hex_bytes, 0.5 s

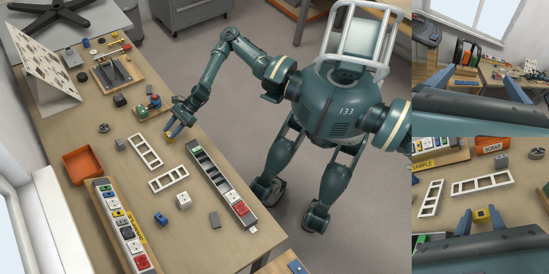R -174 1086 882, -63 60 -49, -61 1 79, 38. L 631 857 349, -98 7 -20, -21 -15 97, 110. Base. Camera 1893, -2 78 62, 100 2 0

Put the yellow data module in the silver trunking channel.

93671570691680272DB76800800800800800800000800800800
